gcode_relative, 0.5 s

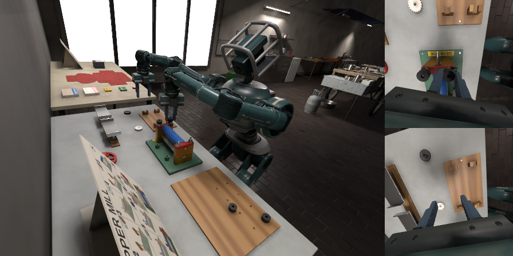R 427 -380 160, 0 -1 -100, -100 1 0, 55. L 397 -106 131, 0 -1 -100, -97 26 0, 27. Base. Camera 790 593 522, -53 -70 -48, -82 56 11

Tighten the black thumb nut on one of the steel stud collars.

T2 G91 G1 X0.5 Y-0.7 Z-0.3 A0.3 B-0.2 C-64.0 S21.0
